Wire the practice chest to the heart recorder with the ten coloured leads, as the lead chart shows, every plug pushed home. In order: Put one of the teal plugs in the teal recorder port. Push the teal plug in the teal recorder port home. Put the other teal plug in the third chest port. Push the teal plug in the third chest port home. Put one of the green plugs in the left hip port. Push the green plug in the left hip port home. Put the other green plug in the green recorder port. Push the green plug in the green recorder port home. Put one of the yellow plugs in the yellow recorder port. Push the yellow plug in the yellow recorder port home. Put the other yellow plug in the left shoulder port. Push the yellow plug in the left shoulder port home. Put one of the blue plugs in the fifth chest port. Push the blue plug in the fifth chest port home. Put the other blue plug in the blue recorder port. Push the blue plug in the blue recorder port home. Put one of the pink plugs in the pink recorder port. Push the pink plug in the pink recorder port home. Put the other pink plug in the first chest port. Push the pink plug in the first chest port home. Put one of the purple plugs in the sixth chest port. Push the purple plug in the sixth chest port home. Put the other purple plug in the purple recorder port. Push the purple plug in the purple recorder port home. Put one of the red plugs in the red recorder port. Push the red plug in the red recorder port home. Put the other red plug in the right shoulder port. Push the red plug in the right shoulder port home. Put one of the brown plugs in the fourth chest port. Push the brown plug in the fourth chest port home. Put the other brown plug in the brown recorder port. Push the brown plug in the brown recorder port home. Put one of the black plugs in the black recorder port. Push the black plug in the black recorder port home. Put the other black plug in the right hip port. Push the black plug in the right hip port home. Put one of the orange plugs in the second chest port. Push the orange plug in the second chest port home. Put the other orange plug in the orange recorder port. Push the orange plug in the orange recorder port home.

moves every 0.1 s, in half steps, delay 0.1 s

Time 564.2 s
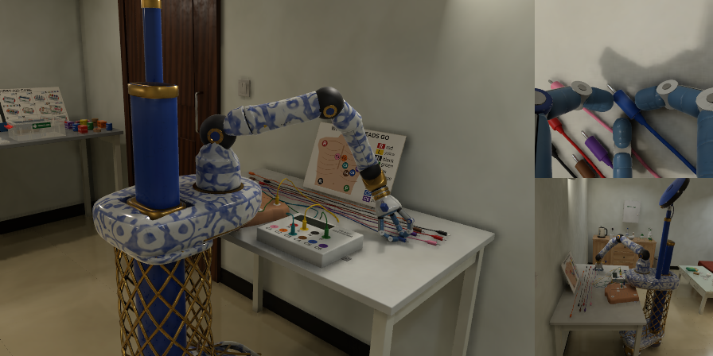C516 R614654603540582459444557560024t500481632i518510632m482509632e545543595

R500504500500508500500t500504500i497498500m502501501
R501506499500514500500t500505501i496498500m503500501
R501508499499510501500i496498500m503499501
R501508499499504501500t500504500i496498500m503498500
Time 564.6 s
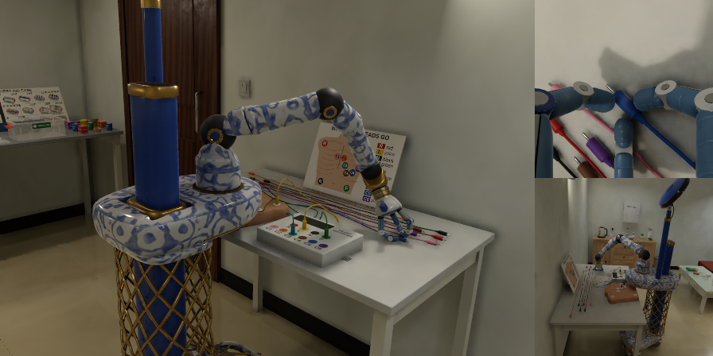C516 R614654604538582457447557563020t500483632i516508632m483510632e545544596

Rt500504500i496498500m503498501
Rt500504500i496499500m504499501
R501498496t500499500i496499500
R500488497i500501500m505499500
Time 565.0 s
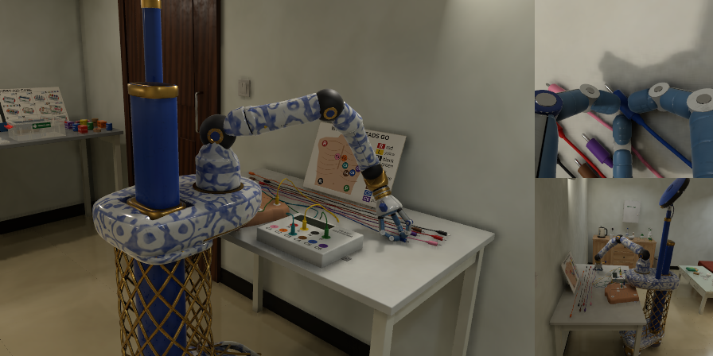C516 R614654604537582457448557564012t500488633i512506633m486506632e545544596

R496472496t500501499i498500499m502500499e494482489
R493460496t500504498i495498497m505498497
R493458496t500505497i493497495m506498495
R493462499m506498496
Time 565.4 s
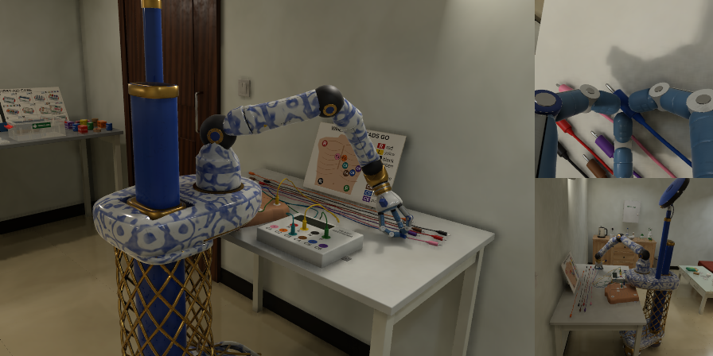C516 R613649603537582456448557563011t500489632i512506633m487506633e544540594

R496476499t500502499
R497492497
Rt500500501
hold
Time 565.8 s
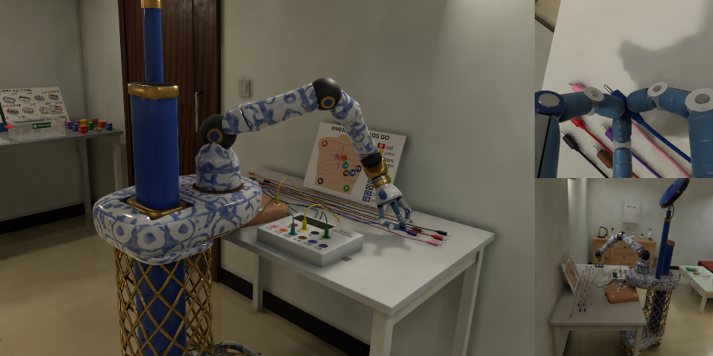C516 R612643603537582456448557563008t500492630i512505633m487506633e542536594

R497496500501500501500
R483486494506502506500i493499496
R466474486513502510500
R448462476520500517500
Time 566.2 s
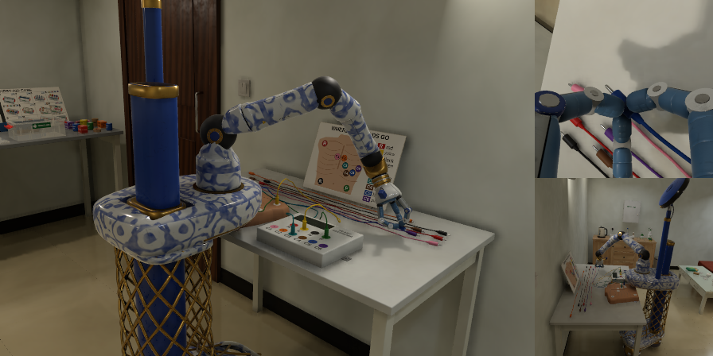C516 R610642602535583457447555564008t500491631i512505632m487505633e541534592

R437452470525500523500e455442420
R431446470530502524500e447446412
R430448468530502524500e441452415
R425452467528500526500e441462418
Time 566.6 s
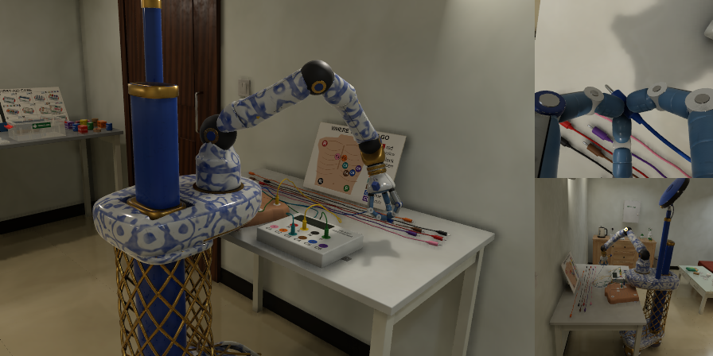C516 R597633597523593473441536573008t500491631i512505632m487505633e532522578

R422458467529500527500
R421466465531502526500
R421476465531502526500
R417486464531500526500i493500497
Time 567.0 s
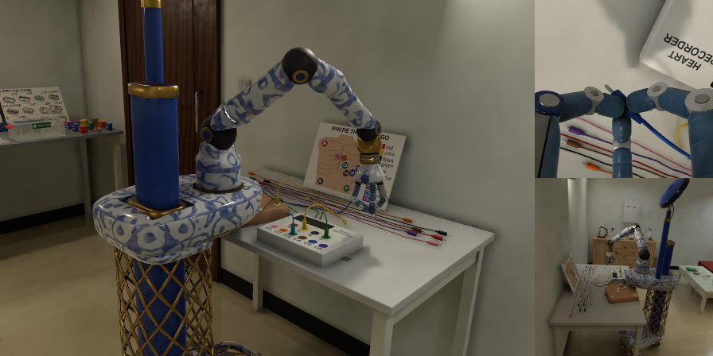C516 R580624590506600493438510578008t500491631i512505632m487505633e519515561

R415492463531500526500e444518420
R413498463531502526500
R413502463529502527500i494498496
R413502463529500527500
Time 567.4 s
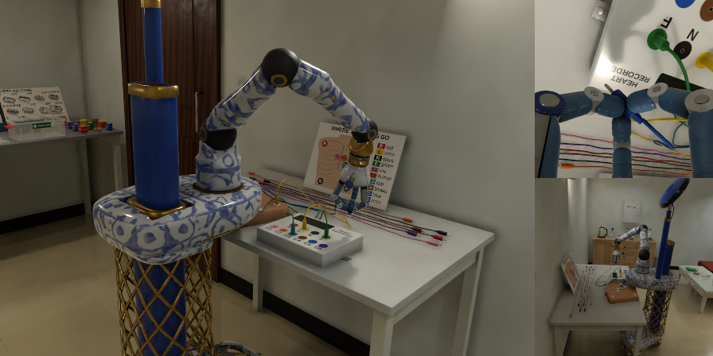C516 R564621584491599512438485577008t500491631i512505633m487505633e506516545

R413502463531500526500t500501499
R413504463530500524500
R421510465530500524500e454546447
R449534480525502520500i493499496e482558456
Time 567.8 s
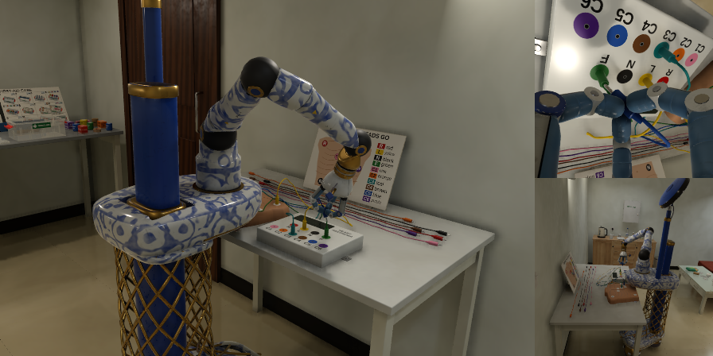C516 R545621576475591532444459572008t500491630i512505633m487505633e494522533

R479558490517500514500e513566468
R496558499508500509500
R500544500t500500501
R500522500
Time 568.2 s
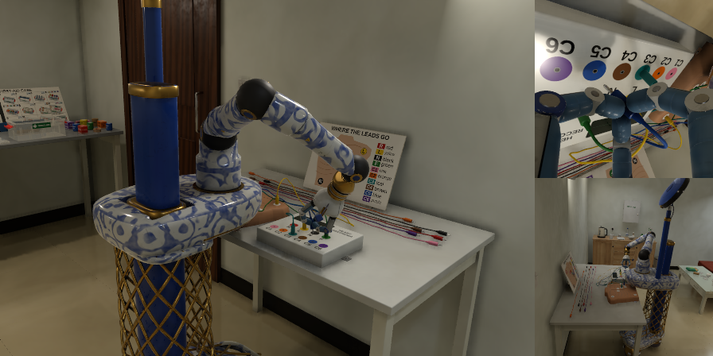C516 R536631573464581547451441564007t500492630i512505633m487505633e494534525

hold
R500500500
hold
hold
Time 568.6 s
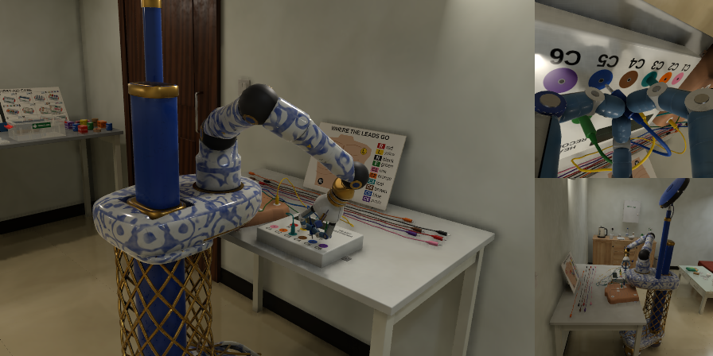C516 R536634573464581547451441564007t500492630i512505633m487505633e495536525

hold
Ri493500496
hold
hold
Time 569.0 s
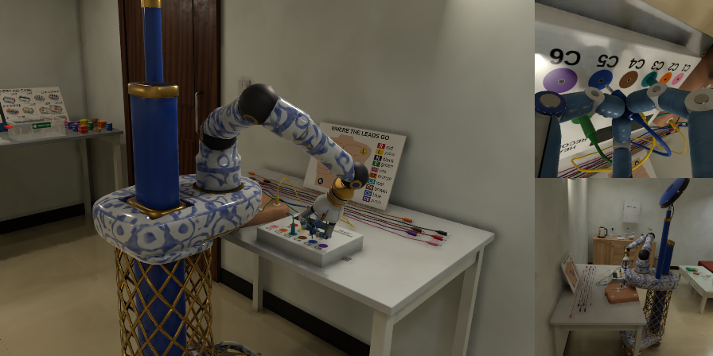C516 R536634573464581547451441564007t500492631i512505632m487505633e495536525

hold
hold
R501504499m507499496
R501510499
R501510499
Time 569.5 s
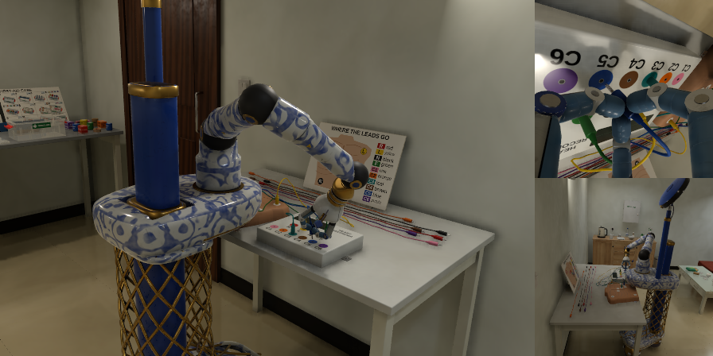C516 R536634573464581546451441564008t500492631i512505633m486505633e495536525

R500508503
R500508508
R501506510
R500504506
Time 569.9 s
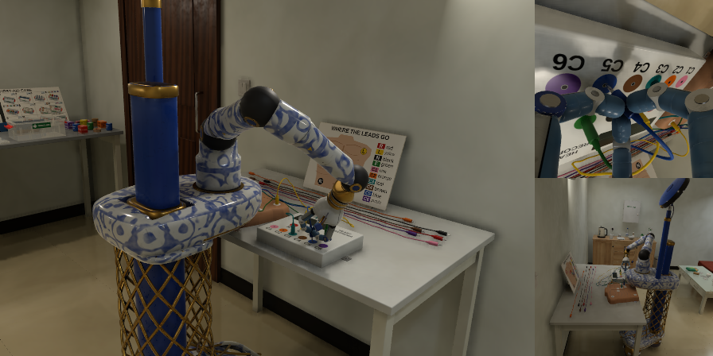C516 R536636573464581547451441564008t500492631i512505633m486505633e496538525

R499504501
hold
hold
Ri494498496m506499496
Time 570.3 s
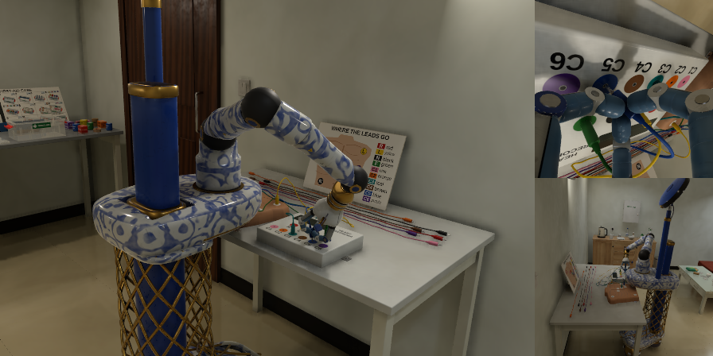C516 R536637574464581547451441564008t500492631i512505633m486505633e496538525

hold
Rt500500499
hold
hold
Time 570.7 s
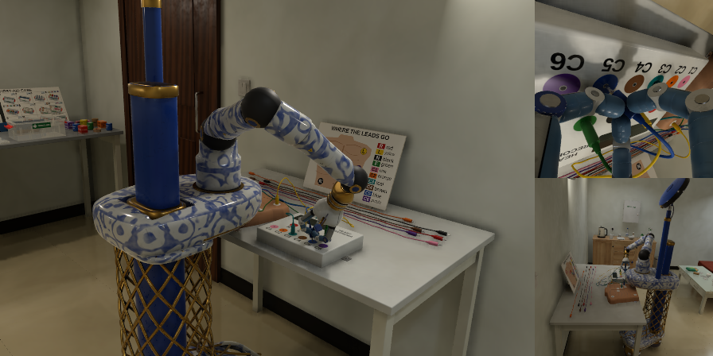C516 R536637574464581547451441564008t500492631i512505633m486505632e496538525

R504500496492498494500t500501500i492498496m508499496
R507498493483498486500t500504498i488495492m511497493
R506498492480500483500t500505497i487494491m513496492
R506500492482502484500m513496491
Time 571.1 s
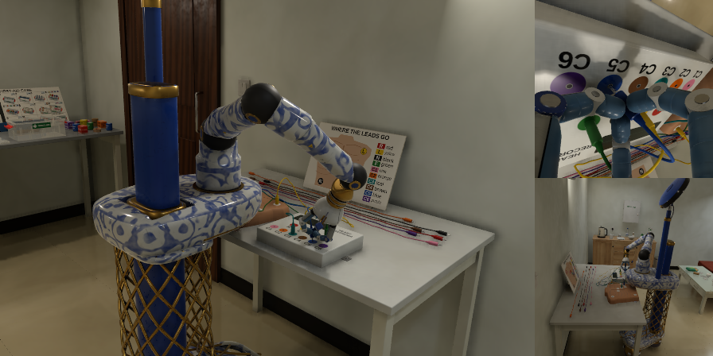C516 R537637573467585541448448567006t500493629i512504632m486504632e496534526

R504504493487500490500
R503506497
R500508500m513497492
R500508500i486496491
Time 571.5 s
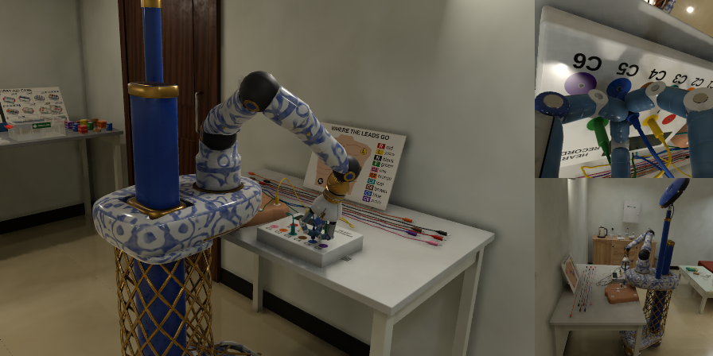C516 R538638571474591533444458572005t500495628i512503632m487503632e495529529

Rt500501500
R501504501
hold
Ri486497491
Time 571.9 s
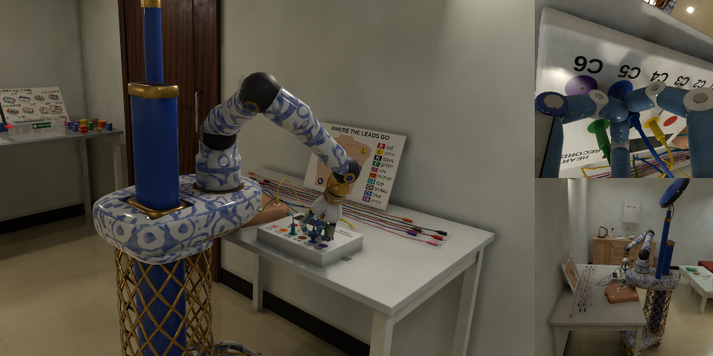C516 R538639571474591533444458572004t500496628i512503632m487503631e496530529

Ri485497490
R500500500m514497491
Ri489497493m510497494
Ri496499498m504499498
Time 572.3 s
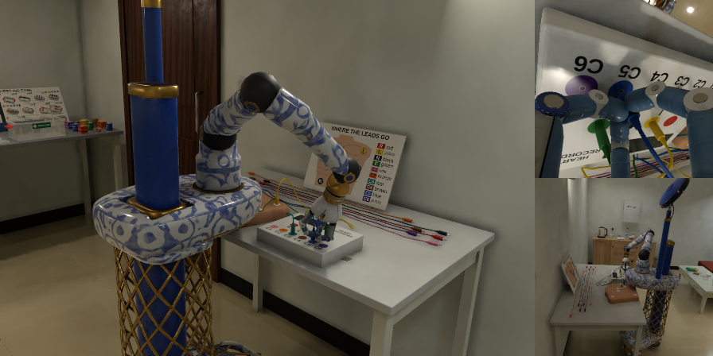C516 R538639571474591533444458572004t500496628i512503632m487503631e496530529

Rt500499500i501500500m499500500
Rt500498500i501501500m499501500
Rt500497500i502501500m498501500
Rt500493501i504503500m496503500
Rt500491503i503504500m497504501
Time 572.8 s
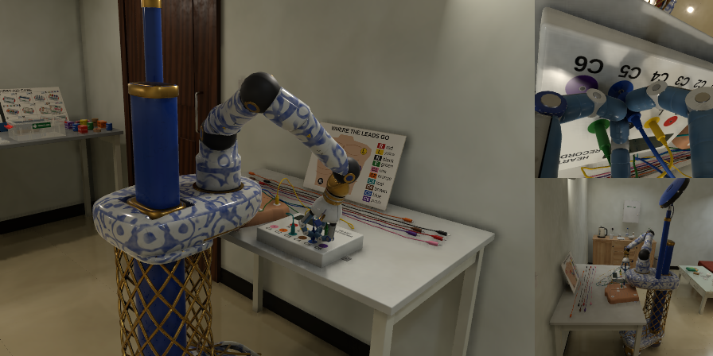C516 R538639571474591533444458572008t500493628i513504632m485504632e496530529

Rt500492503i502504500m500504501
Rt500494503m501503501
Ri500502501
hold
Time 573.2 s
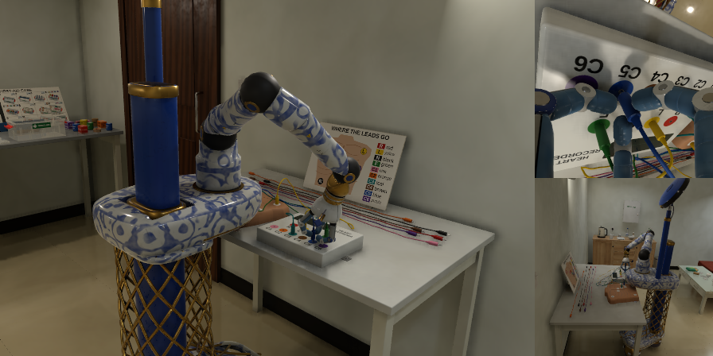C516 R538639571474591533444458572018t500484632i516508632m484508632e496530529

Ri500501500
R499498501499500499500
R499498504487500490500
R499498504476500481500
R494498506469500477500e501434547
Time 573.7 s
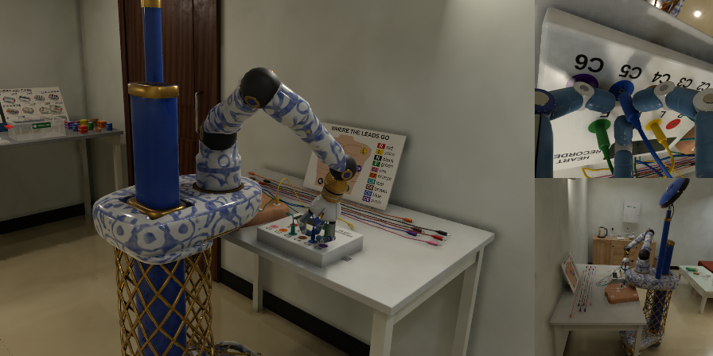C516 R538639572479594527442466574019t500483632i516509632m484508633e495527530

R494498506468500476500
R496498504468500476500
R497498506470500479500
R499498504483500486500
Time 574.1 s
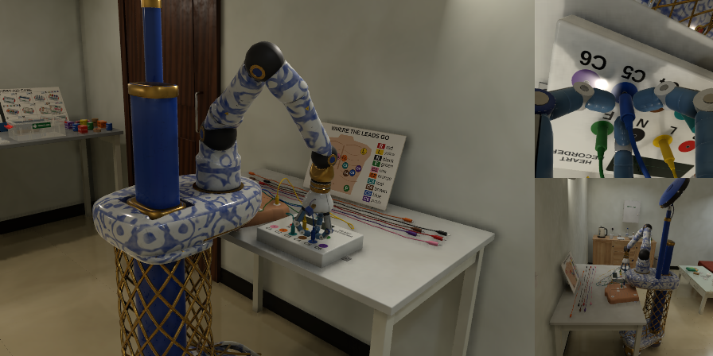C516 R537639572496600504439494579019t500483632i516509632m484509633e498512543

hold
hold
Rt500502500i498499500m503499500
Rt500505500i496498500m504498500
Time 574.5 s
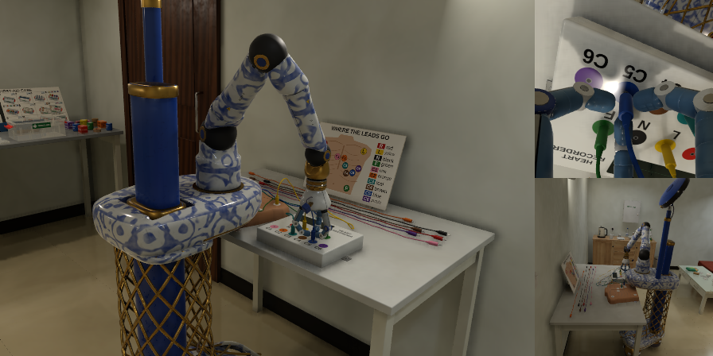C516 R537639572500600500439500579019t500483632i516509632m485508633e500507550

Ri496498500m504498500
Rt500504500i496498500m504498500
Rt500504501i496498500m501500500
Rt500504501i500501500
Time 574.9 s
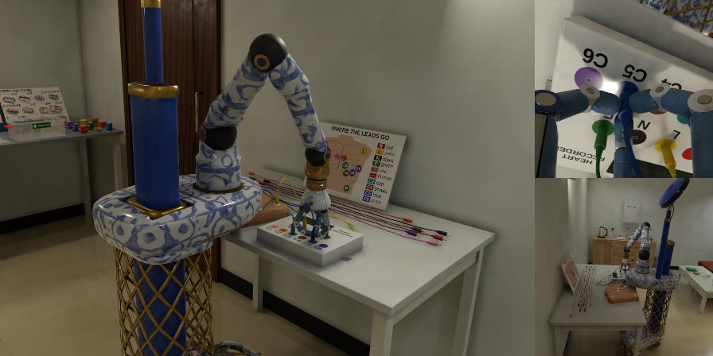C516 R537639572500600500439500579011t500488632i513507633m488507633e500507550

Rt500502498i496498497m505497497
Rt500507493i488493490m514492489
Rt500511490i481489484m520488483
Rt500513489i480489482m520489482
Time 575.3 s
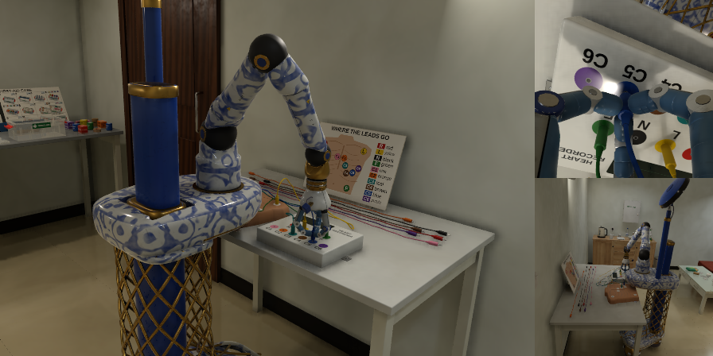C516 R537639572500600500439500579007t500490631i511506632m489506632e500508550

hold
Rm520489482
Ri479489482m521489482
R500502500t500513489m521489481
R500508500t500514489i478488481
R500512500m522488480
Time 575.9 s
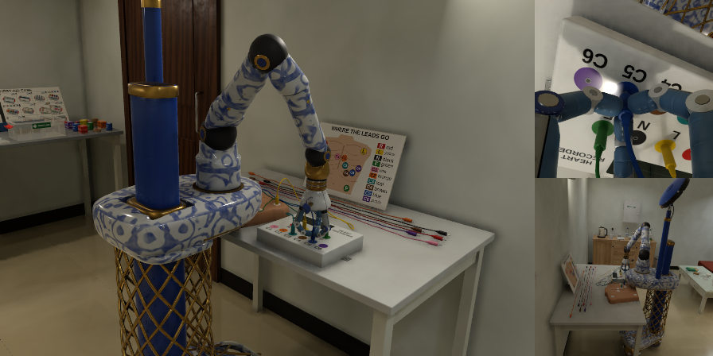C516 R537639572500600500439500579007t500490631i511506632m489506632e500508550

R500514500
R500516500
R500518500
R500514500
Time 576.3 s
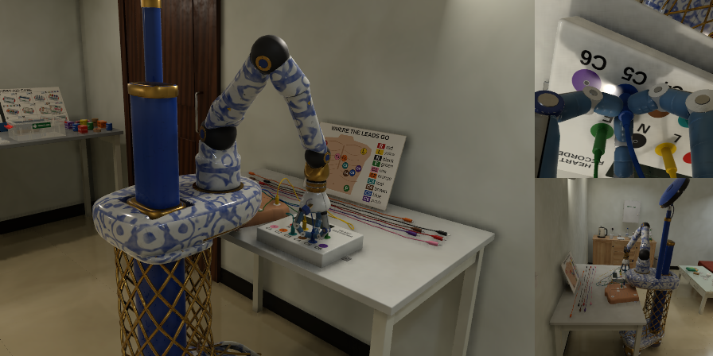C516 R537641572500600500439500579007t500490631i512506632m489506632e501509549

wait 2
Rt500511492i483491486m517490486
R501508501t500504497i493496496m507496496
R501504501t500499500i500500501m500500501
Rt500499500i501501500m499501500
R500502500t500498500i501501500m498501500
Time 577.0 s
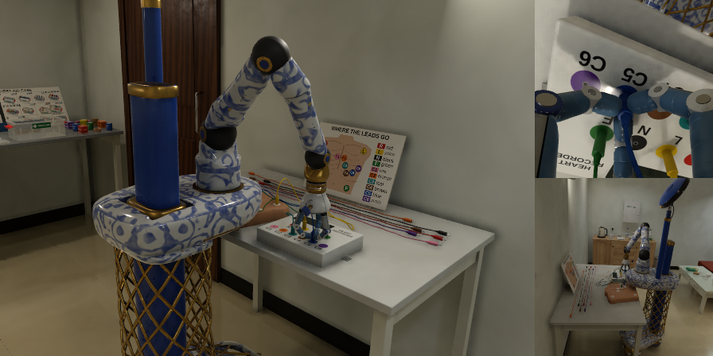C516 R537641572500600500439500579009t500489631i512506632m489506632e502509550

Rt500498500i502502500m498502500
R500500500t500493501i505503500m495503500
Rt500493501i505504500m495503500
Ri503502501m496502501
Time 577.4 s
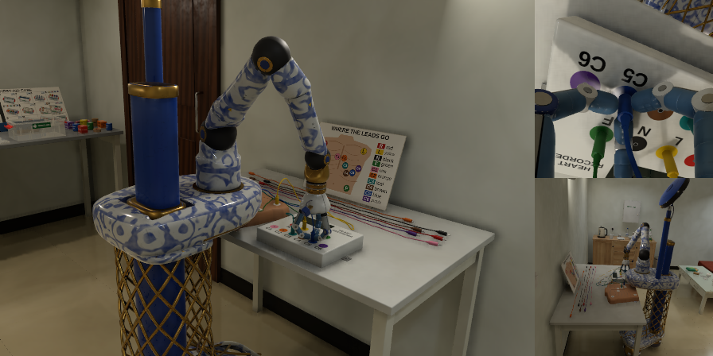C516 R537641572500600500439500579018t500484632i516508632m486508632e502509550

R500496500
R500476500m499501501
R501452499
R509430494497498497500t500500501
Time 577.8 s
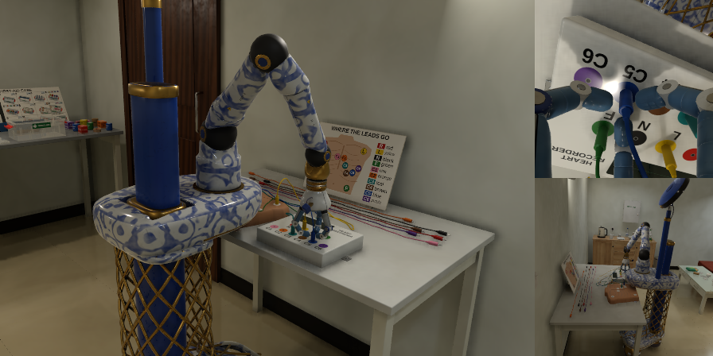C516 R537638572500600499439501579024t500480632i518510633m483510633e500507550

R520416492493498496500e442458524
R547426505492498494500
R576444520490496493500t500503500i497499500m503499500
R596468535490496493500t500505500i495498500m505497500
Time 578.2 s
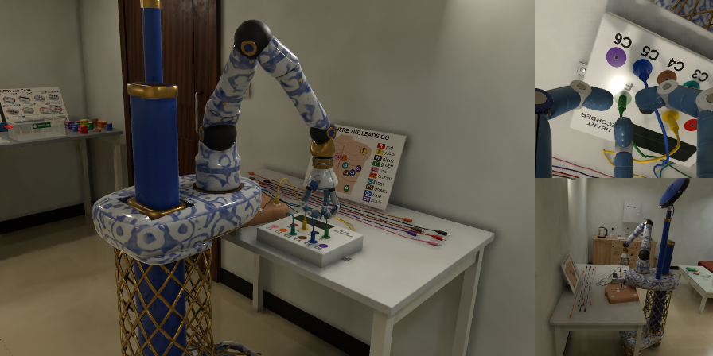C516 R542623571504600495438506578024t500480633i518510633m483510633e491499555

R600484542490496490500t500505500i495498500
R600494542489496489500t500501499i498499498m502499498
R600498542489496489500t500503498i495497497m505497497
R600500545490496490500t500500499i499499499m501499499e572536525
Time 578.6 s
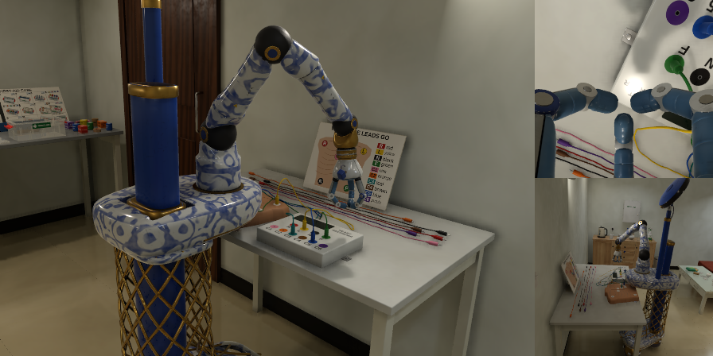C516 R566619580511598486436517575014t500485632i513508632m487507632e503502561

R600500545489498489500t500503498i496497498m504498498e569538527
R600504542489498489500t500504498i494496497m506497497
R600508542489496489500t500505498i493496496m507496496
R599518540487496487500t500498503i503502503m497502503
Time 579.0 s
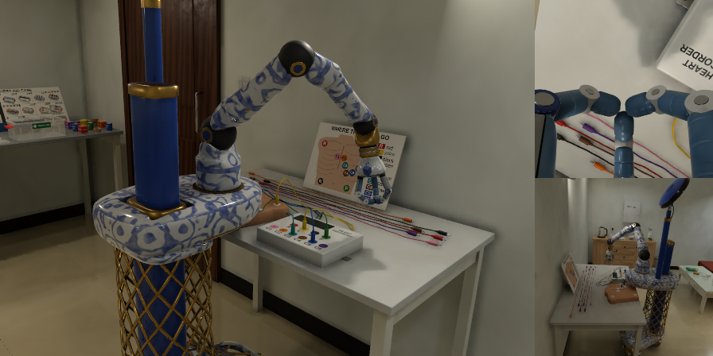C516 R588619590517596479436527572004t500489630i508504629m492505629e519511567

R597528539487496487500t500497503
R594540536489496489500e563566547
R590550535489494489500e559574546
R587556532489494486500t500499500e553576551
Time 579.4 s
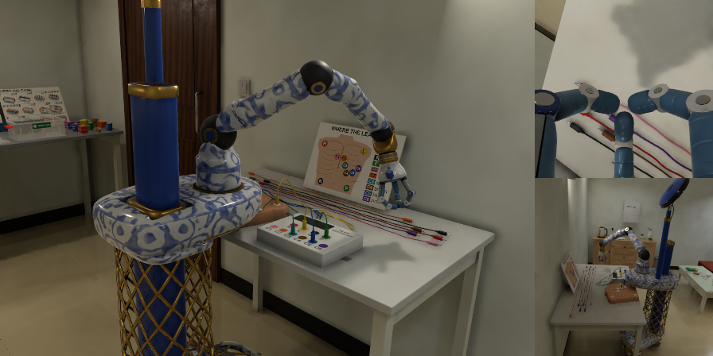C516 R609626598524593472436537568011t500487632i512507633m489507632e533523577

R585556532489496486500e546580553
R575550527490496487500
R565544523492496489500
R551534517493496490500
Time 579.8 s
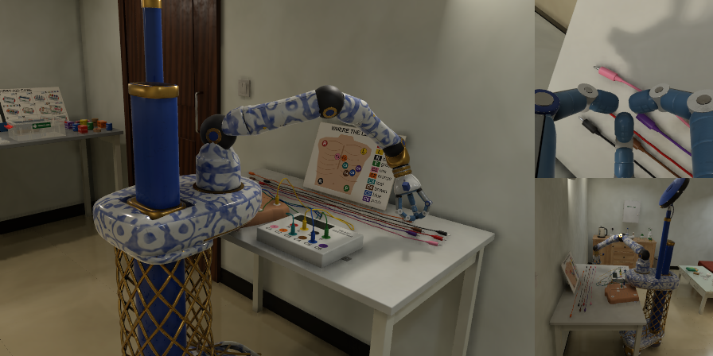C516 R626637604532589466437546563012t500486632i512507633m488507633e544541588

R537526512496498493500
R520514506
hold
R501500499
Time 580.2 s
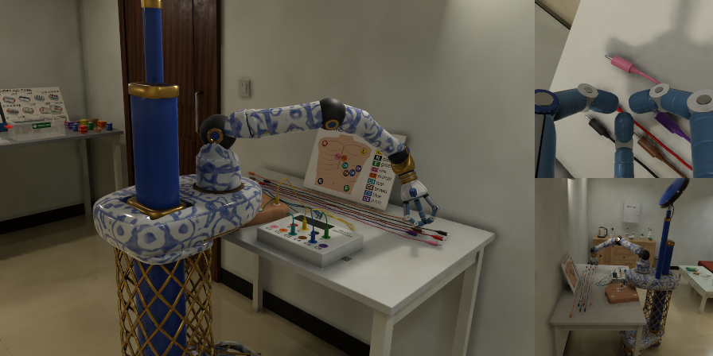C516 R633642607534587465438549561012t500486632i512507633m488507633e547551595

hold
R501502496499498499500t500497500i502501500m497501500
R507512485497490497500t500494500i505503500m494503500
R516526470494482494500
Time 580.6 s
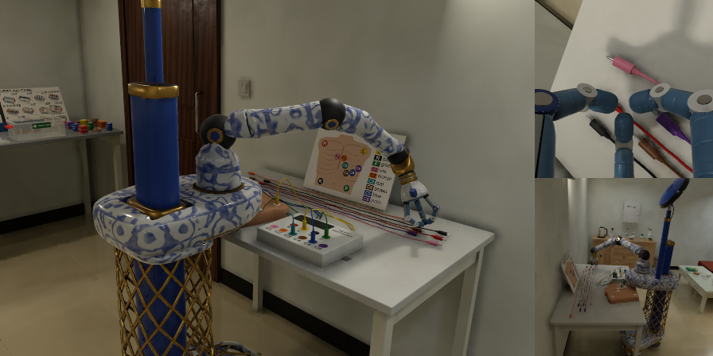C516 R633642606536586465438551560014t500484632i513507633m487508633e547551595

R522538459493476490500
R523542455493474490500m499501500
R516534468496482493500
R506526486499492496500
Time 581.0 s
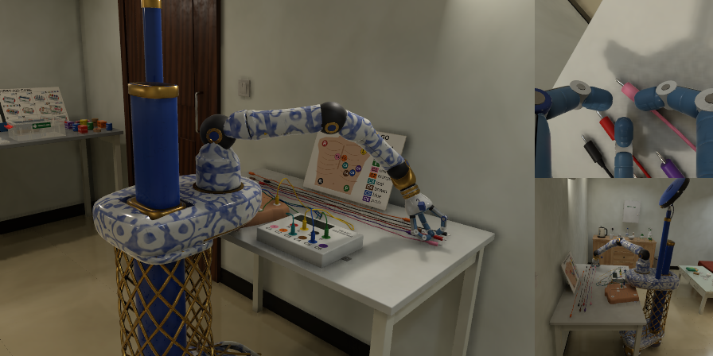C516 R638650597547582467432557546024t500480632i517510633m483510633e547553591

R501520499
R501516501
R500510500
R499506499
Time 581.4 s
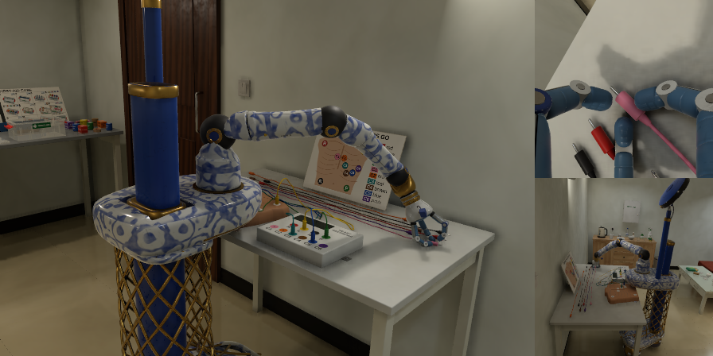C516 R639654597549581468432558545023t500480632i517509633m483510632e547556591

hold
hold
R497506497500496500500t500505500i496499500m504499500
R497506497500494500500
R497508497t500505500i496499500m504499500
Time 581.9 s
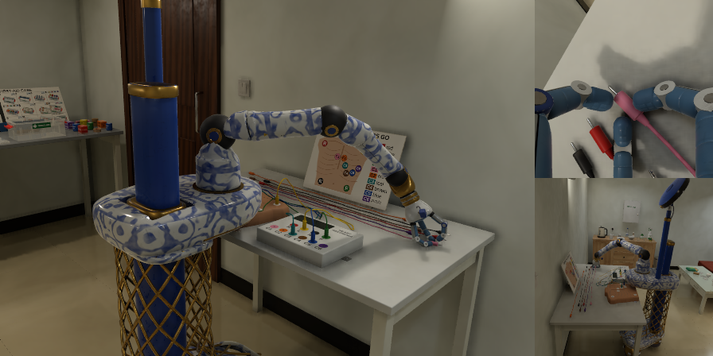C516 R638654597549582469431558544019t500482633i515508632m484508632e547555590

R500508497t500504500i496499500m504499500
Rt500504500i496499501m504499501
R501506499t500504500i496499501m504499501
R501498499t500500499i498501499m502501499e500502494
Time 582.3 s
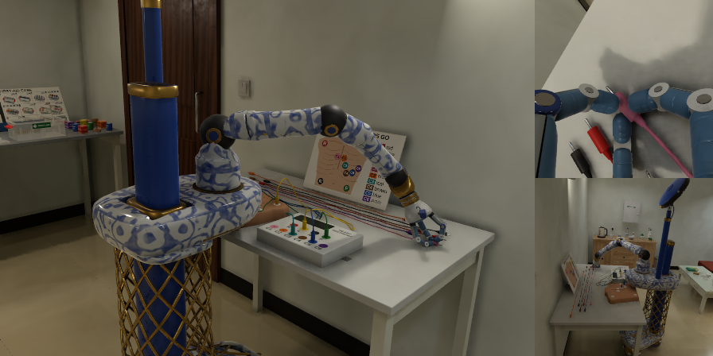C516 R638654597549582470431558543011t500487633i512506633m487506633e547555590

R500488500t500502498i496499496m504499496e497494489
R500468500m505499496e496478493
R497444500i495498496e492458494
R496422499e486444489
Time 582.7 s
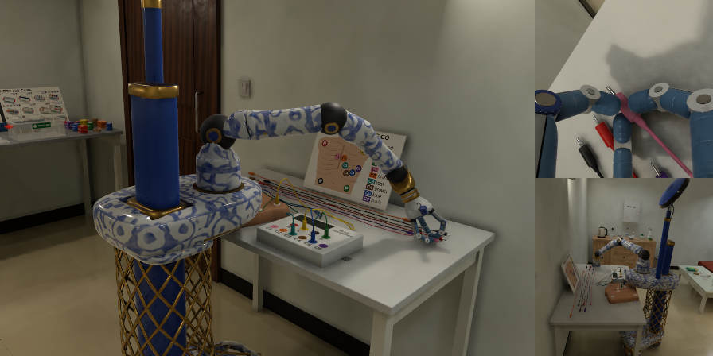C516 R638649597550581470431558543010t500488631i512506632m487506632e547553588

R493406499e482436484
R493402501
R494408500
R496424501
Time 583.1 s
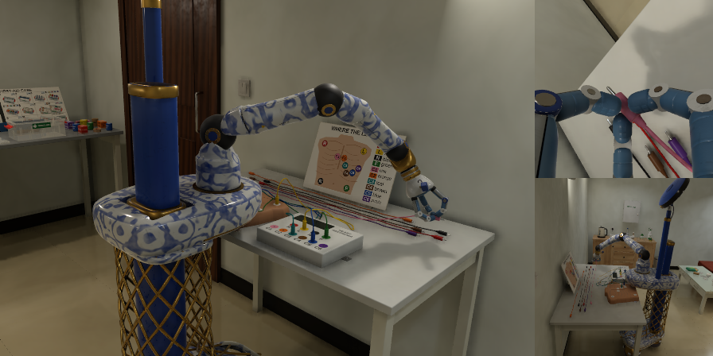C516 R637630597550581470431558543010t500489631i512506632m487506632e543539585

R497444500
R497470500
R500490500m505499497
hold
